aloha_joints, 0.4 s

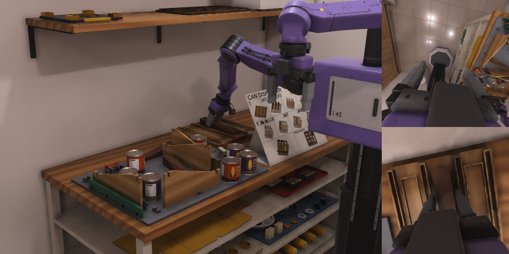R joints 151 69 -100 83 100 -42 -63, -81 -797 925, 0 -41 -91, -100 0 0, 50. L joints 152 -8 38 68 21 -103 71, 489 -17 1288, 0 0 -100, 0 -100 0, 94. Torso joints 839. Base. Camera 1481 620 1599, -67 -67 -31, -71 70 1
[2.657, -0.139, 0.669, 1.188, 0.367, -1.798, 1.234, 1.00, 2.632, 1.196, -1.750, 1.443, 1.742, -0.741, -1.105, 0.54, 0.839, 0.000, 0.000, 0.000]

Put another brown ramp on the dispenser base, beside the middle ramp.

[2.657, -0.137, 0.668, 1.189, 0.366, -1.797, 1.233, 1.00, 2.624, 1.133, -1.785, 1.481, 1.722, -0.793, -1.053, 0.54, 0.839, 0.000, 0.000, 0.000]
